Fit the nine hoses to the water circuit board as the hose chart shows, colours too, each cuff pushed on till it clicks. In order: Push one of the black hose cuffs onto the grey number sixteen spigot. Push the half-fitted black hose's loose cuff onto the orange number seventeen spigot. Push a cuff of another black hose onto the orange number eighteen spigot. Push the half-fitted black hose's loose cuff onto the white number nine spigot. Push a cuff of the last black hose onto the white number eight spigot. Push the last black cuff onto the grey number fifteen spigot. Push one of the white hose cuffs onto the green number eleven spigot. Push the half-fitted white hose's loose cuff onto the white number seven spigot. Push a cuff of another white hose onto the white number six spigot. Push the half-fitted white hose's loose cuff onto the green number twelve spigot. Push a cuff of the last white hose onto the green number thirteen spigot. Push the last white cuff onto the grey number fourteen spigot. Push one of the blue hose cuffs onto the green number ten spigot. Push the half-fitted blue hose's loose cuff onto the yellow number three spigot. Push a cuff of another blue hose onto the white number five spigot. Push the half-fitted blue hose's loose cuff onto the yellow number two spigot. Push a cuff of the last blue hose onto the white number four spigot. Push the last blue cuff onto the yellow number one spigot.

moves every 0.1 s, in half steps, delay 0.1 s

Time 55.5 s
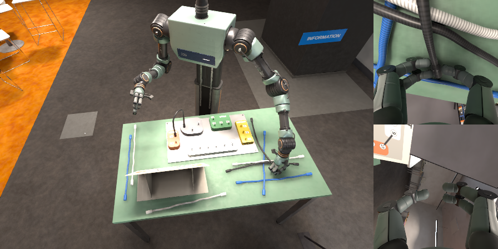C552 R428692428502501400540408500023t500480629i512519631m488520631e451716558 L630796388502596474594507533014t500518629i512484631m488489631e620695468

L500490503t500492496m500505497
L500480503t500490495i500509496m500508496
L500464506
L499452507t500489494i500510495m500509495
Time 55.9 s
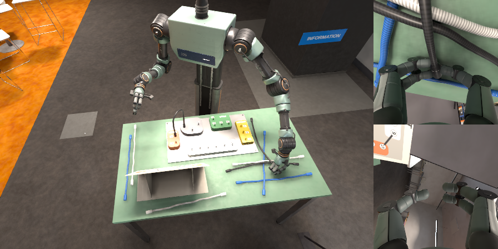C552 R428692428502501400540408500023t500480629i512519631m488520631e451716558 L630795388502596474594507533011t500515629i512486630m488489630e621694469

L499450507
L497456506t500488493i500510495
L499470504i500511495m500510495
hold
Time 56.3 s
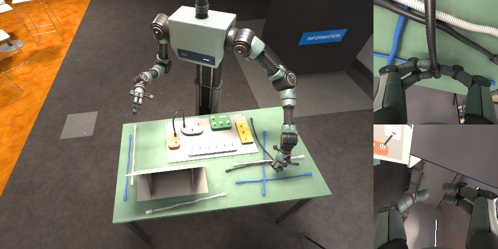C552 R428692428502501400540408500023t500480629i512519631m488520631e451716558 L630786389503596473594507533010t500515629i512486630m488489630e629686471

hold
Lt500487493m500511495
Lt500487492i500512494
Lt500486492m500511494
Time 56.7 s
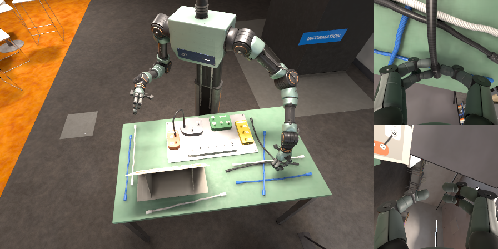C552 R428692428502501400540408500023t500480629i512519631m488520631e451716558 L630785389502596474594507533010t500515629i512486630m488489630e630685471

Lm500512494
hold
Lt500485491i500513493m500512493
hold
